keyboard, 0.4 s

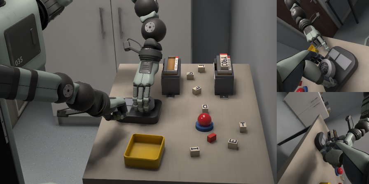R -89 690 1027, 28 96 6, 39 -17 90, 0, tips 28 65 80, 24 92 102, 5 34 53, -9 32 50. L -25 671 1115, 0 100 0, 29 0 96, 70, tips 13 2 105, 18 -80 105, 3 -81 105, -11 -81 102. Base. Camera 716, -3 50 87, 100 6 0

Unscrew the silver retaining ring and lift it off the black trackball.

L> d1 w2 e36
